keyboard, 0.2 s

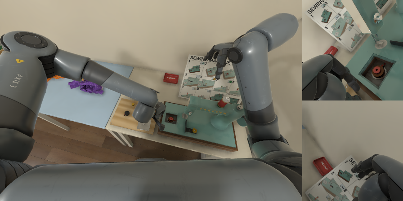R 275 334 394, 5 100 4, -8 -3 100, 96, tips 17 -13 122, 29 106 123, 6 107 125, -18 107 121. L 45 585 271, 0 100 0, -58 0 -82, 0, tips 17 -33 123, 24 -57 125, 6 -43 75, -13 -40 67. Base. Camera 696, 0 84 54, 100 0 0

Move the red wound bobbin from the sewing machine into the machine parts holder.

L> d18 r1 w2 e4 x1 thumb -1 -1 0 index 0 -2 1
